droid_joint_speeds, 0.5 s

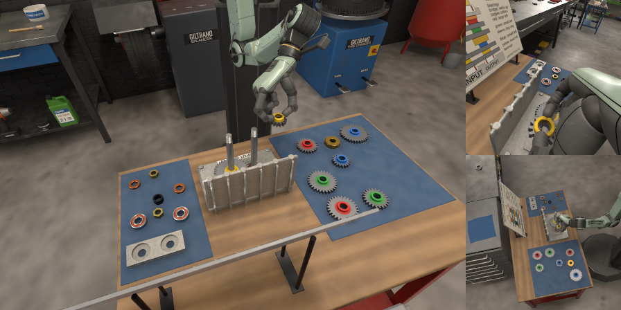R joints -44 2 127 -41 -107 88, 484 203 212, 33 25 -91, 57 -82 -2, 14, tips 22 33 129, 24 77 131, 8 54 76, -14 52 68. Torso joints 708. Base. Camera 1082 242 666, -68 -20 -70, -23 97 -6

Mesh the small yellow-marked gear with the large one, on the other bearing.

[0.26, -0.10, 0.15, -0.02, -0.04, -0.02, 1.00, 0.000, 0.000, 0.000, 0.000, 0.000, 0.000, 0.000, 0.000, 0.000, 0.000, 0.000, 0.000, 0.000, 0.000, 0.000, 0.000]
